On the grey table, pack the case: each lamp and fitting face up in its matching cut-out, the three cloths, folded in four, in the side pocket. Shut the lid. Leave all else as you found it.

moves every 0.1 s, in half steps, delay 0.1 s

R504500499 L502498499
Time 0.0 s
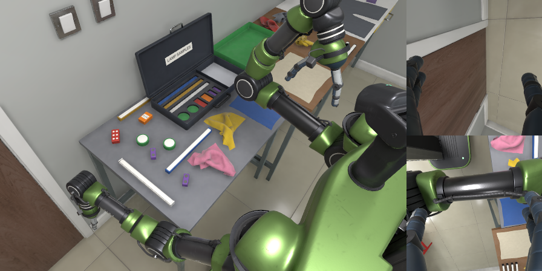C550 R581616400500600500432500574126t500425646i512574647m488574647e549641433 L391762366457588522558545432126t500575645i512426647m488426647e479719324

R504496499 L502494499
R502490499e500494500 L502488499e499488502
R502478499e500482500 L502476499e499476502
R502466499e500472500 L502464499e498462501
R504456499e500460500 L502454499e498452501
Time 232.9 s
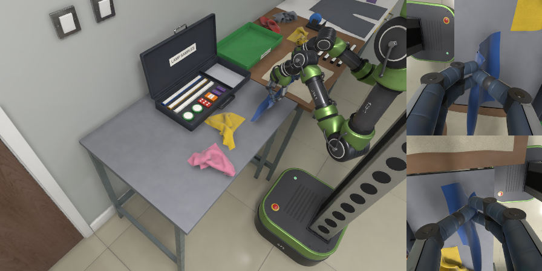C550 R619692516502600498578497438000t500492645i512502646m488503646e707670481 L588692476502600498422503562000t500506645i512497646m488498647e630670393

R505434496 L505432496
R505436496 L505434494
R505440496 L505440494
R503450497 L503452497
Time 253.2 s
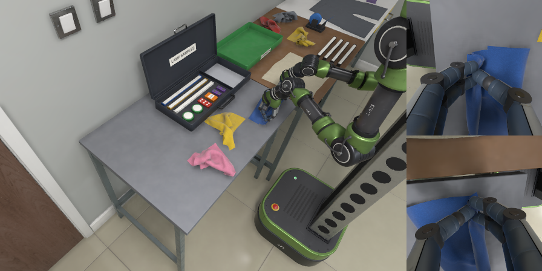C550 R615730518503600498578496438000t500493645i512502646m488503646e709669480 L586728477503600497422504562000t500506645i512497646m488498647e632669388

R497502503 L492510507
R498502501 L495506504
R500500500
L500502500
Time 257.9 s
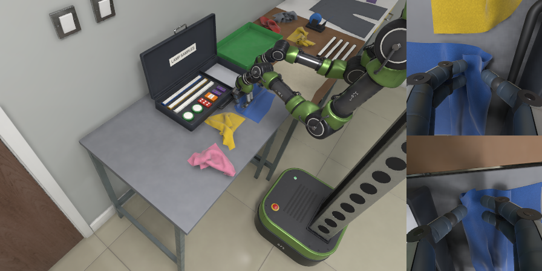C550 R585725540503600498578497438018t500482646i512516647m488517646e676667494 L557725498502600498422503562018t500518645i512483646m488483646e617668415

R517468487 L516470485
R529470477 L528470475
R537476468 L538478466
R547486461501500502500 L548486457501500502500
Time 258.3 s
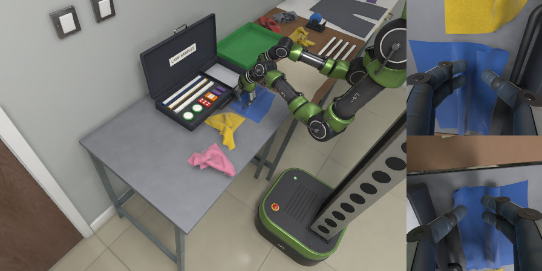C550 R589720537502600498579497438018t500482646i512517647m488517646e680668492 L561720495502600499422503562018t500518645i512483646m488483646e619669411

R552492456 L554492451
R555496455502500501500 L558496448501500502500
R555496455502500501500 L558498448
R552498458 L554498451501500502500
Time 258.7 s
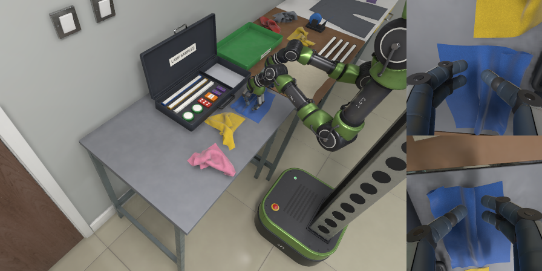C550 R598719529501600499579499438018t500482646i512517647m488517646e691670487 L570719486501600499422501562018t500518645i512483646m488483646e626670401

R546498459501500502500 L550498456501500502500
R537498468 L540498465
R527498478 L528498475
R515498487 L516498485
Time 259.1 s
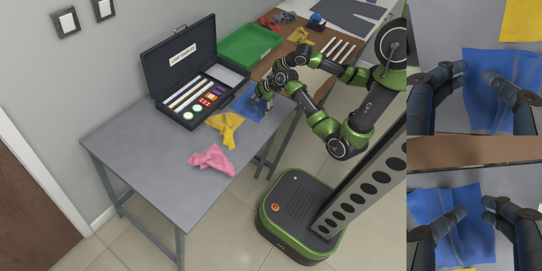C550 R605719524500600499578500438018t500482646i512517647m488517646e699670483 L578719480500600499422500562018t500518645i512483646m488483646e630670392

hold
hold
hold
R502504499t500496500i500504500m500504501 L502504499t500504500i500496500m500496500
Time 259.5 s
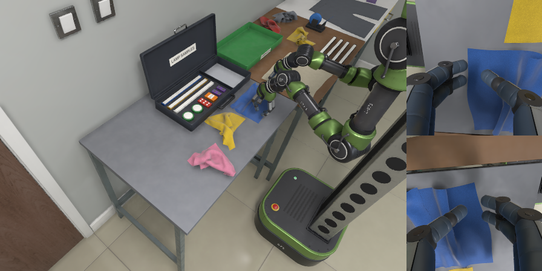C550 R605719523500600499578499438018t500482646i512517647m488517646e700670483 L578719479500600499422501562018t500518645i512483646m488483646e631670392

R501510502 L502510499
R499522504i500503500 L500522500
R496530507 L500530500
R496538507m500501500 L500538500
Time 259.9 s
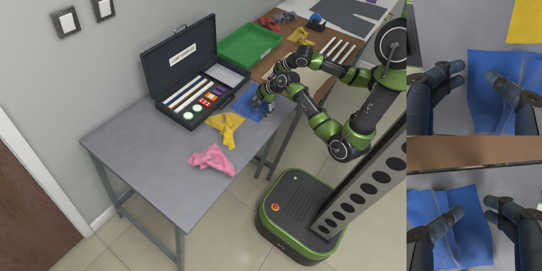C550 R605722524500600499579499438025t500478646i512521647m488521647e700670483 L578722479500600499422501562025t500522645i512479647m488479646e631670392

R496540507 L501540502
R498540507499502498500 L501538502
R497534505 L500534500
R499526502 L500526500
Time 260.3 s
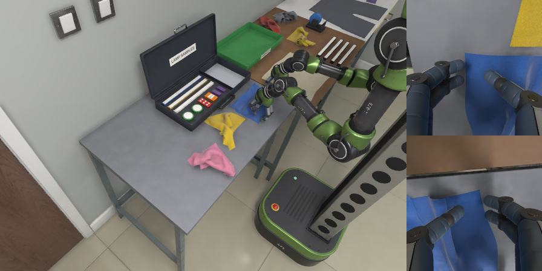C550 R604729525501600499578498438026t500478646i512521647m488521647e698670484 L578729480500600499422501562026t500522645i512479647m488479646e631670392

R500520500 L500520500
R502514499 L502514499
R500508500 L502508499
R502506499 L501504498499500498500
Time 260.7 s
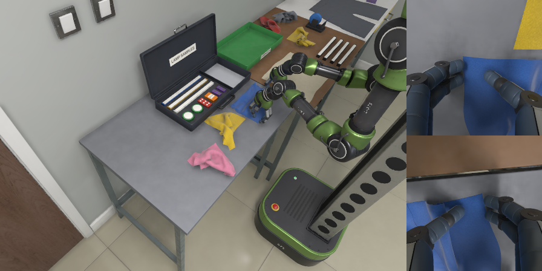C550 R604732525501600499578499437025t500479645i512521647m488521647e698670484 L578732480500600500422500562025t500521645i512479647m488479646e630670392

L501504498
Lt500501501
Rt500498501
hold
Lt500502501
Rt500503501i500495500m500494500 Lt500496500i500505500m500504500
hold
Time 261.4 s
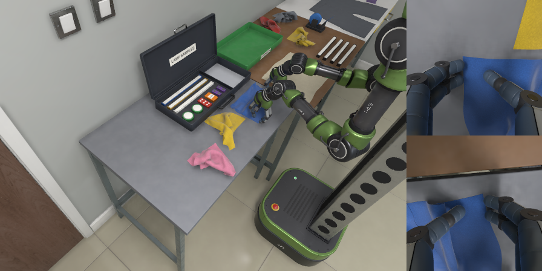C550 R604732525501600499578499437024t500479645i512521647m488521647e698670484 L578732480501600500422501562025t500521645i512479647m488479646e630670392

Rt500504501i500495500m500494500 Lt500495500i500505500m500504500
Rt500505500i500494500m500494500 Lt500496500i500505500m500504500
Rt500505500i500495500m500494500 Lt500496500i500505500m500504500
Rt500505500i500494500m500494500 Lt500497501i500505500m500504500
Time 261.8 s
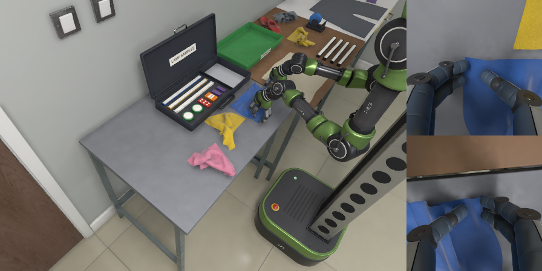C550 R603732526500600499578499437012t500485645i512514647m488514647e697670484 L578732480501600500422501562014t500515645i512485647m488484646e630670392

Rt500504501i500494500m500494500 Lt500497501i500505500m500505500
Rt500504501i500494500m500494500 Lt500497501i500505500
Rt500504501i500494500m500494500 Lt500496500i500505500m500505500
Rt500505500i500494499m500494499 Lt500496500i500505500m500505500
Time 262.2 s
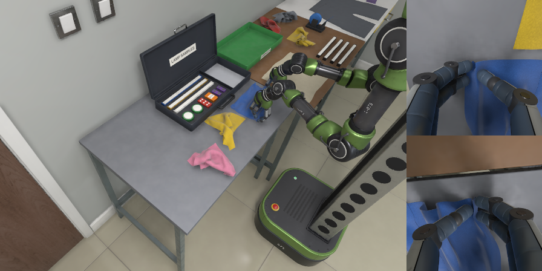C550 R604732526500600499578499437000t500491645i512508647m488507647e697670484 L578732480501600500422501562004t500511645i512491647m488488647e630670393

Rt500505500i500494499m500493499 Lt500496500i500505500m500505500
Rt500504498i500496498m500495498 Lt500496501i500505500m500505500
Rt500513494i500489495m500488495 Lt500496501i500505500m500505500
Rt500521488i500482491m500482490 Lt500495500i500506499m500506499
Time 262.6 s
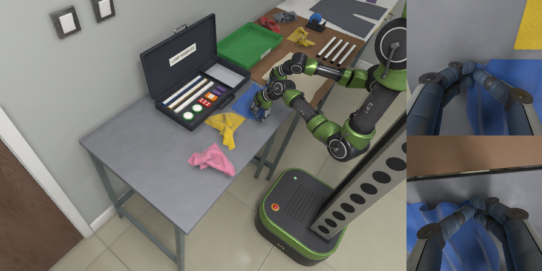C550 R604732526501600499578499437000t500493646i512505647m488505648e697670484 L578732480501600499422501562000t500507646i512495647m488493647e630670393

Rt500523486i500481490m500480489 Lt500501500i500505499m500507499
Rt500523487 Lt500491495i500509496m500509496
Lt500482490i500515492m500515492
Lt500475486i500520489m500519489
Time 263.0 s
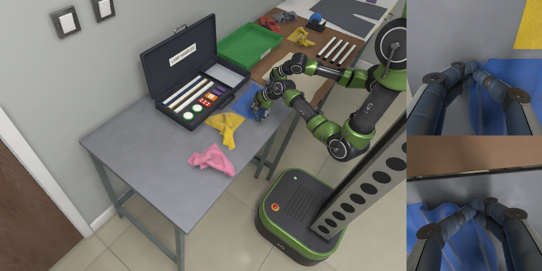C550 R604732525501600499578499437000t500494645i512503646m488504647e697670484 L578732480501600499422501562000t500506645i512497647m488496647e630670393

hold
Lt500480488i500518490
Lm500516492
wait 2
R504502499 L501500498
R504498499 L501496498
R504492499 L501490498
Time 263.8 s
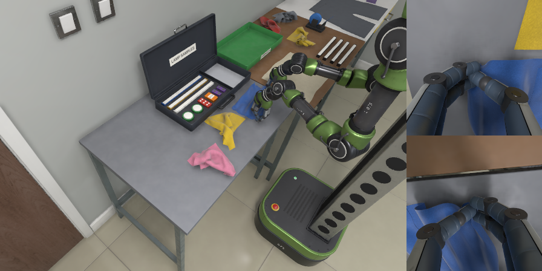C550 R604732525501600499578499437000t500494645i512503646m488504647e697670484 L578732480501600499422501562000t500501643i512499646m488498646e630670392

R504486499 L502484499
R502478499 L502478499
R501476498 L502476499
R501476498 L501476498
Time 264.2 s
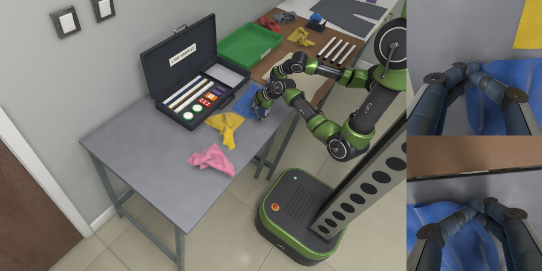C550 R604729526501600499578498437000t500494645i512503646m488504647e698670484 L578729480501600499422501562000t500501643i512499646m488498646e630670392

R501478498 L502478499
R500482500 L502484499
R500488500 L502488499
Lt500501501i500499500m500501500
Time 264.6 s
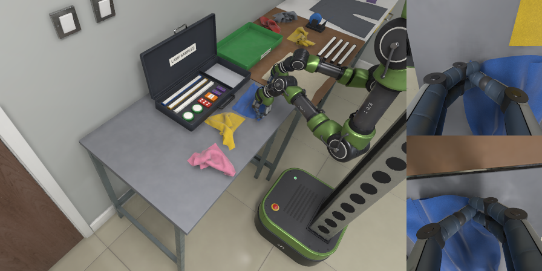C550 R604726525501600499578498437000t500494645i512503646m488504647e698670484 L578726480501600499422501562000t500501643i512499646m488498646e631670392

Lt500503501i500498500m500499500
Lt500504501i500497500m500498500
Lm500499500
Lt500501500i500500499m500501500
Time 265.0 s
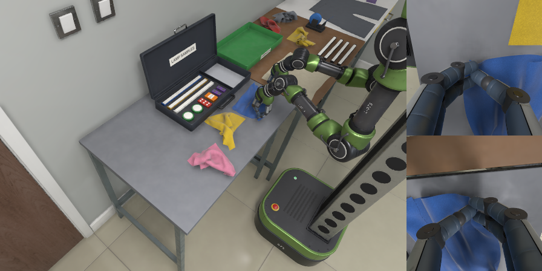C550 R604726525501600499578498437000t500494645i512503646m488504647e698670484 L578726480501600499422502562000t500504644i512496646m488496646e630670392

Lt500499499i500501499m500501499
Lt500501500i500499500m500499500
L500500500t500510501i500491501m500491500
L500502500t500518502i500485501m500486501
L501504502t500520501i500481500m500481500
L502504501
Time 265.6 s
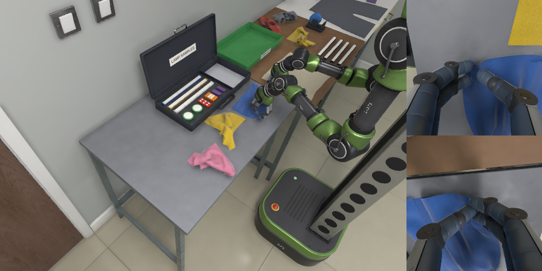C550 R604726525501600499578498437000t500494645i512503646m488504647e698670484 L578726480501600499422502562018t500519646i512484647m488484647e630670392

L503504503i500491500
L503506503500498500500i500496500
L501506504t500500501i500499500m500499500
L501506504t500499500
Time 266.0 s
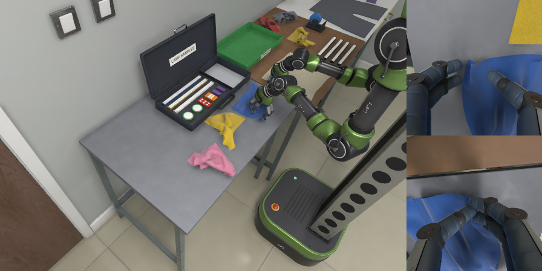C550 R604726525501600499578498437000t500494645i512503646m488504647e698670484 L578727481501600499421502562033t500526645i512476646m488476646e630670393

L501504504499500498500
L502504501
hold
L502502499
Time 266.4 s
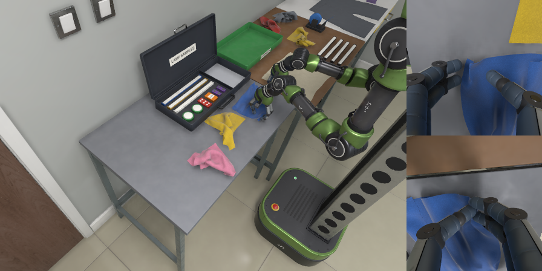C550 R604726526501600499578498437000t500494645i512503646m488504647e698670484 L578728481502600499421502562032t500525645i512476646m488476646e630670394

hold
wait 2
L502502499t500499500
L504506501t500496499i500503499m500503499
L507512502t500499500i500501500m500501500
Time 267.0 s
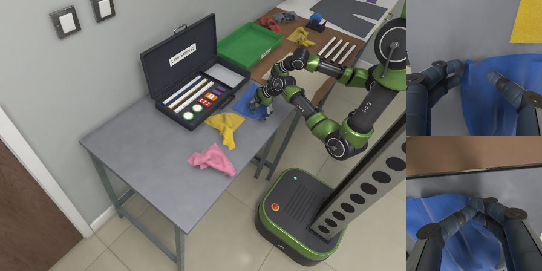C550 R604726525501600499578498437000t500494645i512503646m488504647e698670484 L578729481502600499421503562030t500523645i512476646m488476646e630670394

L507516502501502502500t500496499i500503499m500503499
L504516501t500500501i500502501m500502501
L504514501t500498500i500502500m500501500
L502512499500500500500t500501501i500501501m500501501
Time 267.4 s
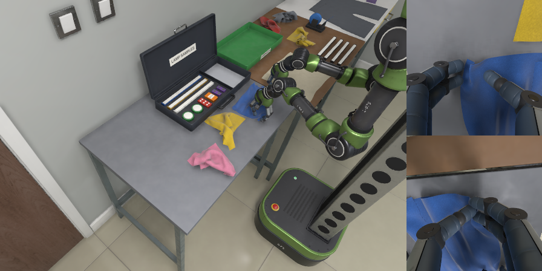C550 R604726525501600499578498437000t500494645i512503646m488504647e698670484 L579731482501600499422502562026t500522645i512479646m488478646e630670394

L502508499
hold
hold
L501504498498500499500t500497501i500505500m500504500
L501504498496500495500t500496501i500506500m500505500
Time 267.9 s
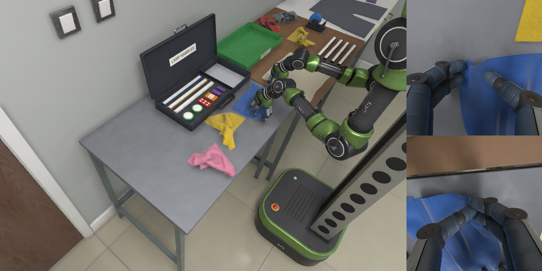C550 R604726525501600499578498437000t500494645i512503646m488504647e698670484 L579732482501600499422502562023t500520645i512480647m488480647e629670394

Li500506500m500506500
L503506497494500495500t500495500i500506500m500506500
L503506497494500495500t500495500i500506500m500506500
L503506497494500493500t500496500i500506500m500506500
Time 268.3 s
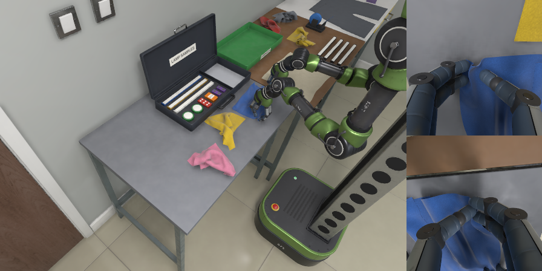C550 R604726526501600499578498437000t500494645i512503646m488504647e698670484 L579732482503600497422505562010t500513645i512487647m488487647e629670396

Lt500496501i500506500m500506500
L501504498496500495500t500497501i500506500m500506500
Lt500497501i500506500m500506500
Lt500496500i500506499m500506499
